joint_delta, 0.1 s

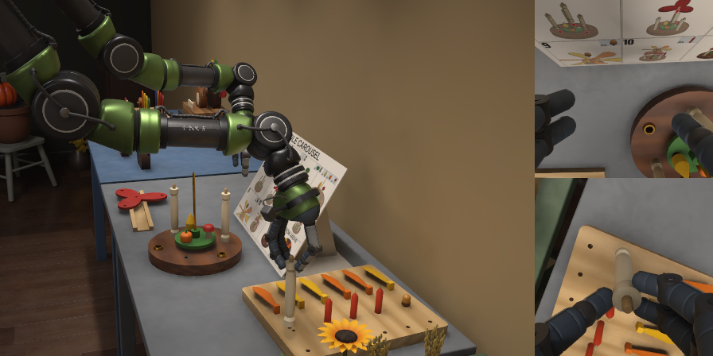R joints -10 27 59 -35 -64 -119, 670 -174 185, -1 -1 -100, -74 67 1, 13, tips 0 -15 145, 12 15 147, -12 14 147. L joints 27 31 52 39 -98 71, 594 401 187, 0 -3 -100, 13 -99 3, 75, tips 0 47 145, 12 -46 147, -12 -45 147. Torso joints 826. Base. Camera 539 -1180 685, 7 95 -32, 100 -7 3

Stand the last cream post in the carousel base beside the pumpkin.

R450440601530495424487t500509497i500492497m500493498 L500500499500501500501t500501500 B500500500
